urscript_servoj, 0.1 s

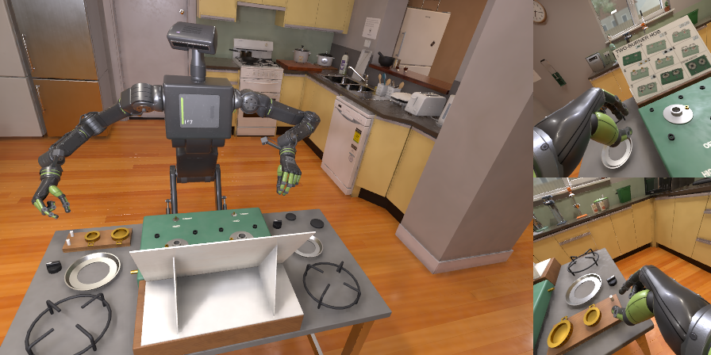R joints -43 46 38 103 92 -32 22, 368 -492 108, 50 59 -64, 77 -64 1, 14, tips 15 26 125, 15 67 125, 7 44 74, -10 40 66, -21 39 59. L joints 4 75 -16 131 27 -41 68, 459 269 210, 39 -28 -88, -92 -3 -40, 21, tips 15 -29 125, 23 -65 126, 6 -65 125, -10 -40 66, -21 -39 60. Torso joints 424. Camera 1334 -94 799, -82 28 -50, 26 96 11
servoj([-0.7451, 0.7978, 0.6684, 1.8020, 1.5987, -0.5528, 0.3817]) # right
rq_move(218) # right
set_thumb([0.015, 0.026, 0.125]) # right
set_index([0.015, 0.067, 0.125]) # right
set_middle([0.007, 0.044, 0.074]) # right
set_ring([-0.010, 0.040, 0.066]) # right
set_little([-0.021, 0.039, 0.059]) # right
servoj([0.0680, 1.3090, -0.2819, 2.2947, 0.4761, -0.7146, 1.1930]) # left
rq_move(198) # left
set_thumb([0.015, -0.029, 0.125]) # left
set_index([0.023, -0.065, 0.126]) # left
set_middle([0.006, -0.065, 0.125]) # left
set_ring([-0.010, -0.040, 0.066]) # left
set_little([-0.021, -0.039, 0.060]) # left
set_torso([0.424])

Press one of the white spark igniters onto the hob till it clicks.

rq_move(219) # right
set_thumb([0.015, 0.027, 0.124]) # right
set_middle([0.006, 0.043, 0.074]) # right
servoj([-0.0248, 1.2785, -0.2807, 2.2036, 0.3390, -0.6559, 1.1794]) # left
set_thumb([0.015, -0.028, 0.125]) # left
set_index([0.024, -0.066, 0.125]) # left
set_ring([-0.010, -0.041, 0.066]) # left
set_little([-0.021, -0.039, 0.059]) # left
